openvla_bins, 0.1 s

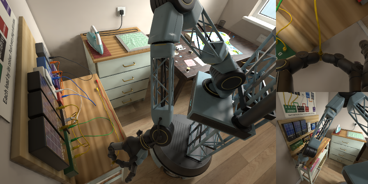R -102 313 615, -70 60 40, 69 70 16, 4, tips 0 -17 159, 30 95 177, 0 10 161, -30 94 177. Base. Camera 1519, 10 -66 -75

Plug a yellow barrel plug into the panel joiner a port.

123 127 126 127 133 142 0 128 128 128 128 128 128 128 128 128 128 128 128 128 128 128
